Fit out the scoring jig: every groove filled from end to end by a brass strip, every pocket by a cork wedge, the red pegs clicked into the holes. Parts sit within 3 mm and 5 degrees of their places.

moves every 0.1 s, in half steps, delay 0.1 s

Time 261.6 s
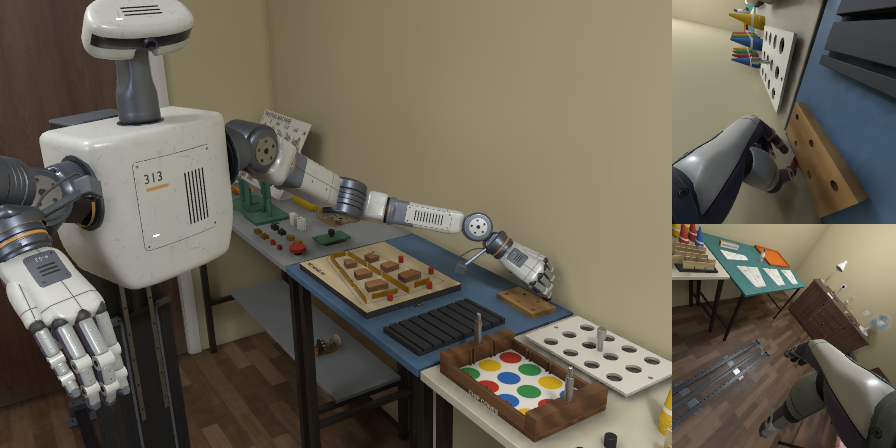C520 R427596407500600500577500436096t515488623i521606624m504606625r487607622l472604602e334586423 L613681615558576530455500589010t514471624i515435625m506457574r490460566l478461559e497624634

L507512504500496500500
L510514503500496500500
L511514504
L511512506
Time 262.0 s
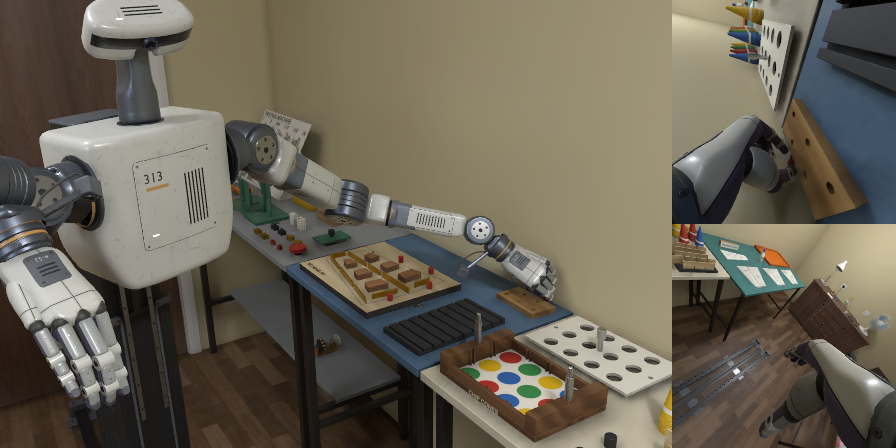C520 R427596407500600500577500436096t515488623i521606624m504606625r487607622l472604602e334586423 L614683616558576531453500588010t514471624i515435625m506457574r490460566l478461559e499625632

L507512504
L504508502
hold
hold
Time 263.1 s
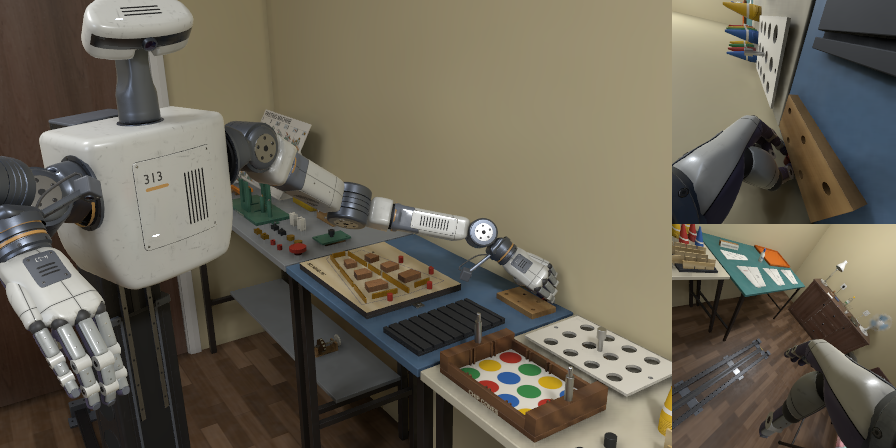C520 R427596407500600500577500436096t515488623i521606624m504606625r487607622l472604602e334586423 L616685616558576531453500588005t515467624i515438626m506457574r490460566l478461559e500626629

Lt501497500i501506500
Lt500499500i500504499
Lt500494498i501507497m500500498r500500498l501500498
Li501507497m501500497r500500497
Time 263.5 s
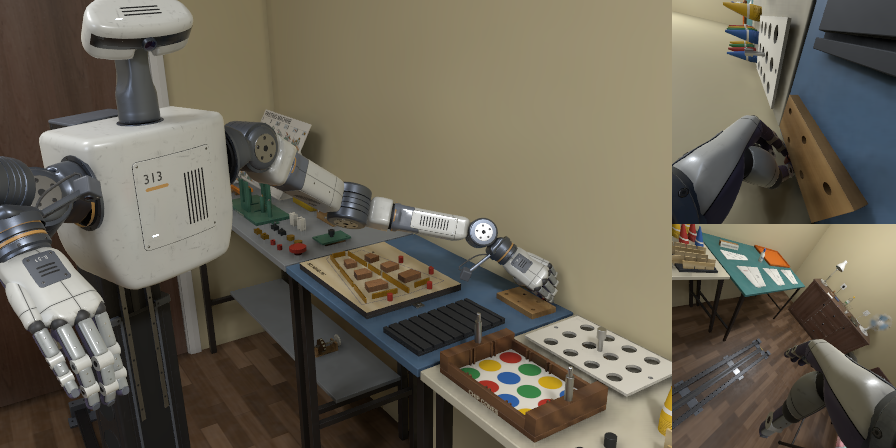C520 R427596407500600500577500436096t515488623i521606624m504606625r487607622l472604602e334586423 L616685616558575531453500588002t515466625i516440626m506457574r490460566l478461559e500626629

Lt500492498i501508498l501499497
L500484500t501492498m500500497r500500497
L500456500i501509498m500500497r500500497l500500498
L492444507500490500500t501494498i501506498m500500497l500500498e485476535
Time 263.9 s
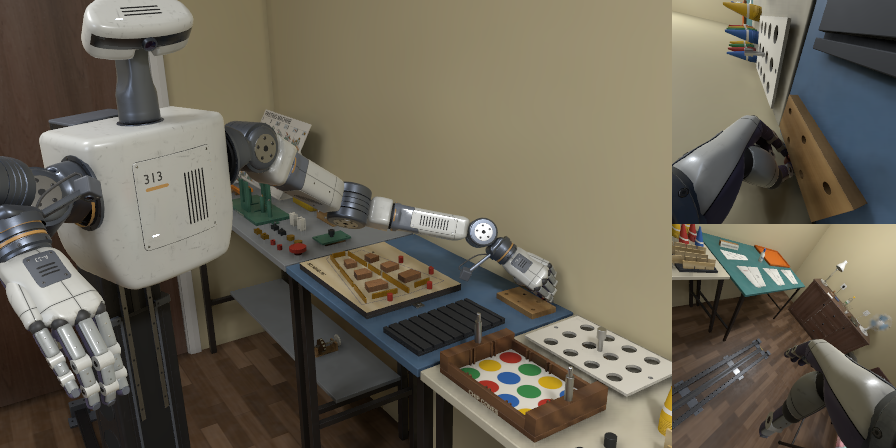C520 R427596407500600500577500436096t515488623i521606624m504606625r487607622l472604602e334586423 L616684616558576531453500588001t515465624i516441626m507457571r490460563l479460556e500626630

L473458519500474500500t501495499m500500497r500499498e465496533
L462474527500462500500t500495499l500499499e453520522
L456482535500450500500i501505499m500500499e447546500
L448486544500440500500t500494498e444566478
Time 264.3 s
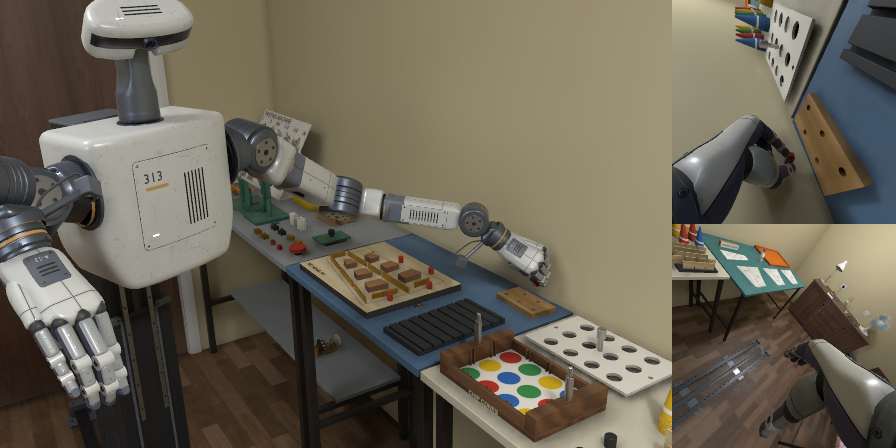C520 R427596407500600500577500436096t515488623i521606624m504606625r487607622l472604602e334586423 L611675620552576540439500579002t515466625i516442626m506456567r490459560l479460554e494625637

L442492550500434500500e447572459
L440496554500432500500t501493498i501506498
L441500552501432498500i501507497
L442504550502434501500t501493498i501508497m500500499l500500499
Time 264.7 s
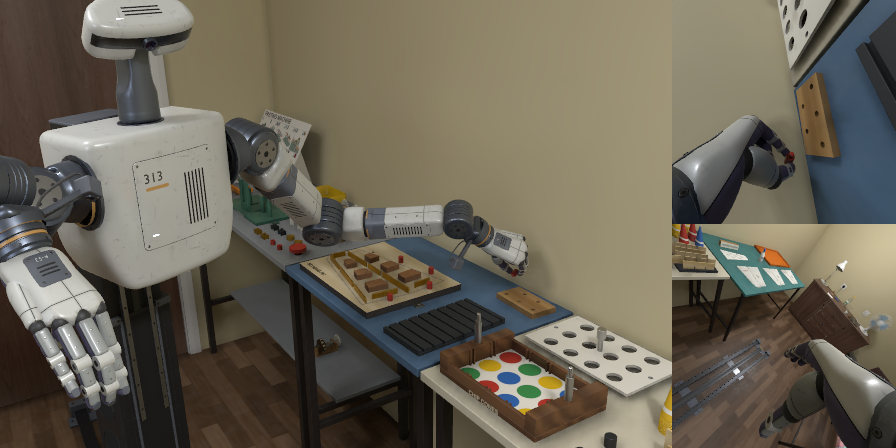C520 R427596407500600500577500436096t515488623i521606624m504606625r487607622l472604602e334586423 L598673631529576558410500545002t515465624i516441626m507456567r490459560l479459554e483638630

L441508549502434501500t501492498r499499499
L442510550502434501500m500499498r499499498
L441514552501432503500l500499499
L442516550499434502500
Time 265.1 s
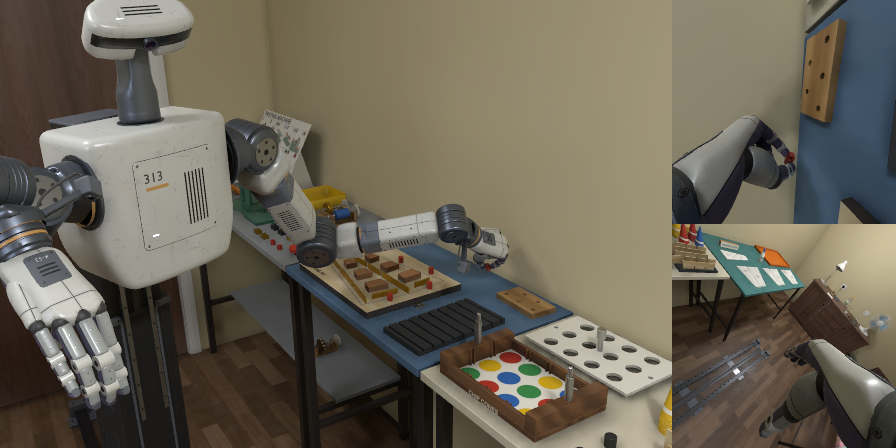C520 R427596407500600500577500436096t515488623i521606624m504606625r487607622l472604602e334586423 L585674643499576565400501498002t515466624i516441626m507456566r490458559l478459553e480646621

L448528544499442502500
L458540539501452503500
L473546524501468503500
L489542508t501493498i501507498m500500499
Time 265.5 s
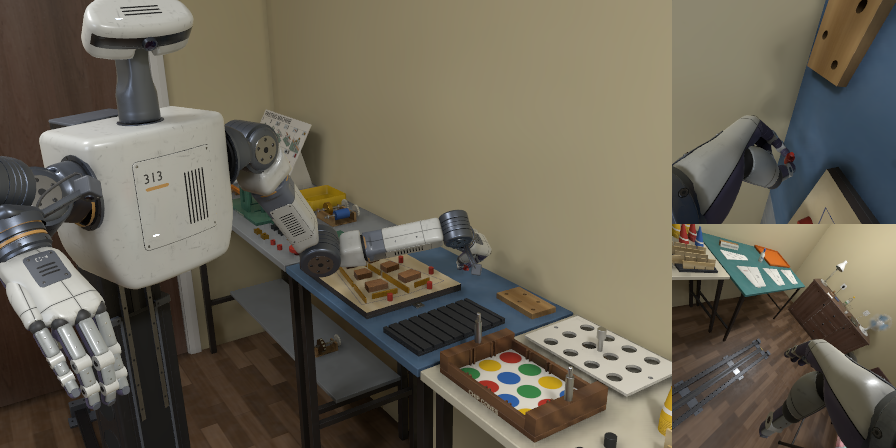C520 R427596407500600500577500436096t515488623i521606624m504606625r487607622l472604602e334586423 L574678652474576560408500460002t515466624i516441626m507455565r490458558l478458553e482648614

L498530499t501494499i501506499
L501514498t501495499i501505499m500501501r500500501l501501501
L500504500500500500500m500501502
L500504500t501494498m500501503r500501502l501501502
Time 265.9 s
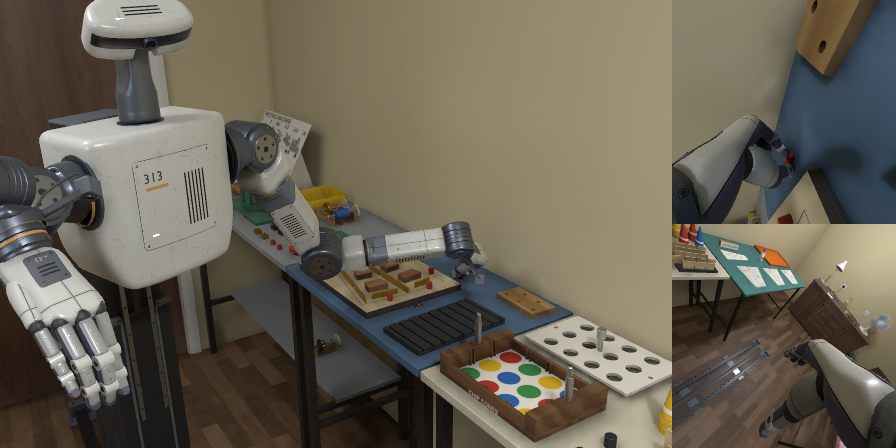C520 R427596407500600500577500436096t515488623i521606624m504606625r487607622l472604602e334586423 L571685654468576557413500451002t515466625i516441626m507455565r490458558l478459553e482649612

hold
Lt500497499i500502499m500499500r500500501l500500501
Lt500500501i500499500m500500498r500499499l500500499
Lt500502500i500497500
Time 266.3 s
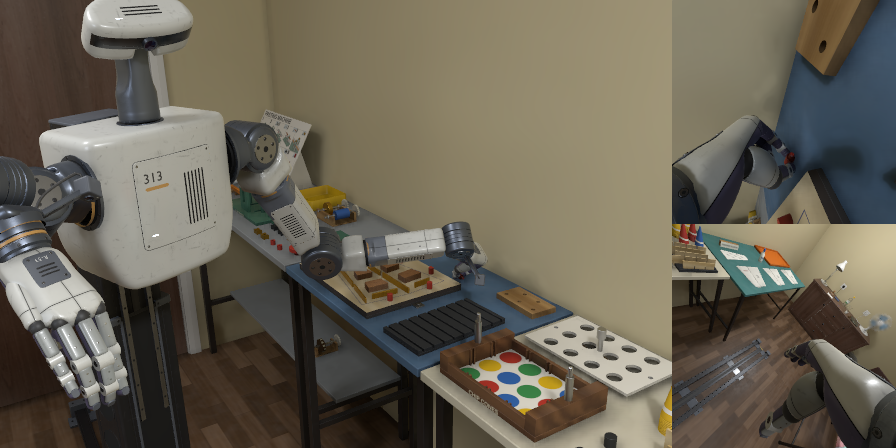C520 R427596407500600500577500436096t515488623i521606624m504606625r487607622l472604602e334586423 L571685654468576557413500451002t515466624i516441626m507456567r490459560l479460555e483649612

Lt500504500i499495500
Lt500506499i499493500m500500502r500501501l500500501
Li499493500m500500505r500502503l501501503
Li500494500r500501505l501502503
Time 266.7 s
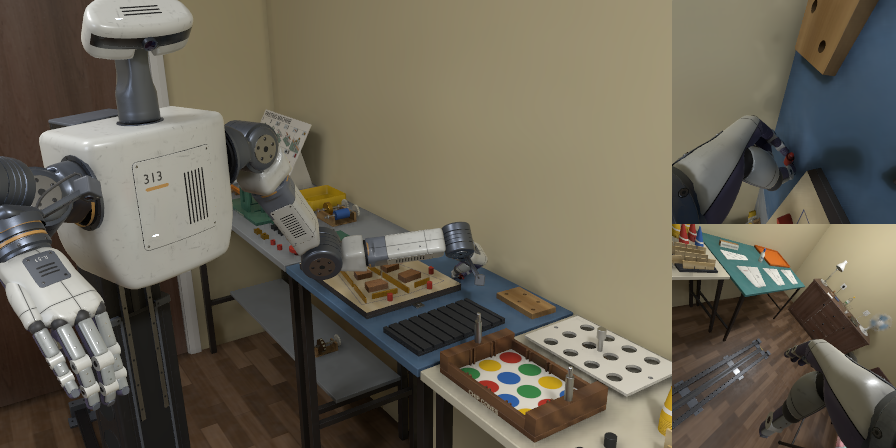C520 R427596407500600500577500436096t515488623i521606624m504606625r487607622l472604602e334586423 L571685654468576557413500451007t515470625i515438625m507456566r490458559l478460554e482649612

Lt501501500i500496500m499499504r500501505l501501503
L500500500495500497500m499500502r500500502
L499500502486500492500t501499500m500500504r500500502l500500503
L497498505472500485500t501494499i501505499m500501502l500500501
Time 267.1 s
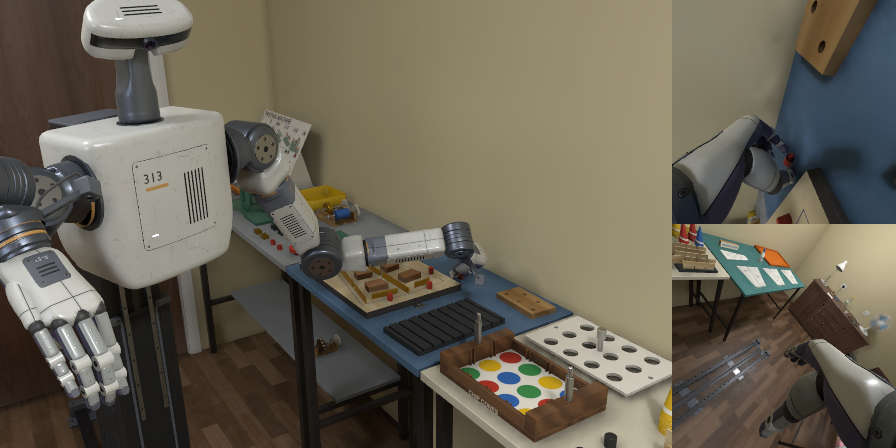C520 R427596407500600500577500436096t515488623i521606624m504606625r487607622l472604602e334586423 L571685654469577556413500451013t515473624i515433625m506456571r490460564l479461557e482649612

L495496509458502477500t501492498i501507498m500500498r500499498l500499498
L494498511449502472500m500500497r500500497l501500497
L493498512446500470500m500500497r500500497l501499497
L494498511445500467500i500502500m500500497r500500497l501499498
